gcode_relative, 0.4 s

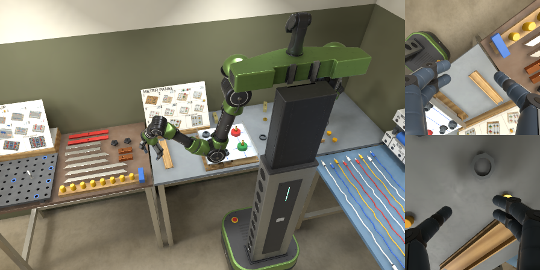R 442 -503 95, 0 0 -100, -71 -70 0, 60, tips 0 -39 146, 12 37 147, -12 38 146. L 152 632 263, 0 0 -100, 67 74 0, 64, tips 0 41 145, 12 -40 146, -12 -40 146. Base. Camera -994 601 1423, 72 -15 -68, -22 -98 -2

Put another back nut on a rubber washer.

T1 G91 G1 X0.0 Y0.0 Z0.0 A0.0 B0.0 C0.0 S59.9
T2 G91 G1 X0.2 Y-0.4 Z0.2 A0.1 B0.0 C0.0 S64.0
M100 (base) 9.5 -53.3 0.0
